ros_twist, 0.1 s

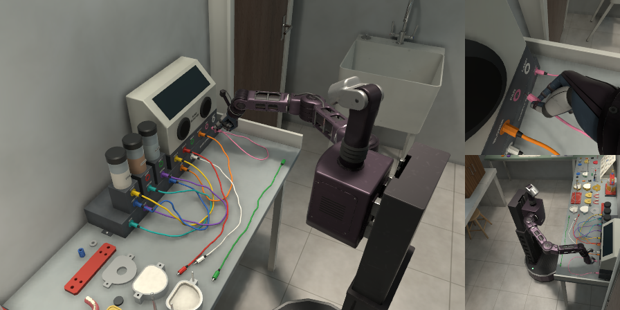R 679 -244 106, 48 56 -67, 14 -81 -57, 1, tips 20 30 104, 13 49 106, 5 38 52, -9 36 47, -18 35 42. Base. Camera -154 791 1012, 46 -63 -62, -81 -59 0

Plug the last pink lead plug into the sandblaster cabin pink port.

twist: {linear: {x: 0.011, y: 0.001, z: -0.005}, angular: {x: 0.00, y: 0.00, z: 0.00}}
gripper: {position: 0.000}
thumb: {thumb_x: -0.016, thumb_y: -0.058, thumb_z: 0.039}
index: {index_x: -0.010, index_y: 0.051, index_z: 0.035}
middle: {middle_x: 0.000, middle_y: 0.000, middle_z: 0.000}
ring: {ring_x: 0.000, ring_y: 0.000, ring_z: 0.000}
little: {little_x: 0.000, little_y: 0.000, little_z: 0.000}
cmd_vel: {linear: {x: 0.000, y: 0.000}, angular: {z: 0.00}}
